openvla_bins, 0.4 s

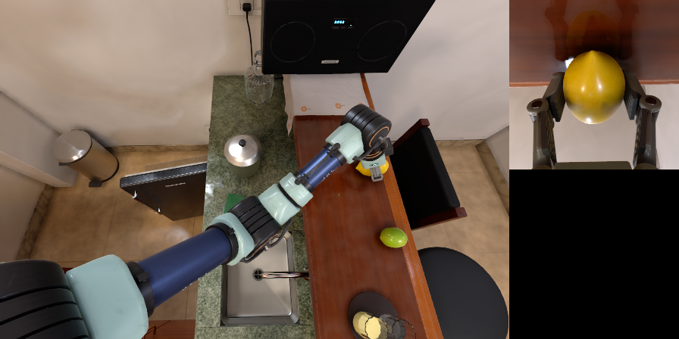R 337 -8 646, 50 33 80, -6 -91 41, 55. Base. Camera 1658, 0 -41 -91

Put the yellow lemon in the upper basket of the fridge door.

128 126 124 128 128 128 133 128 128 128
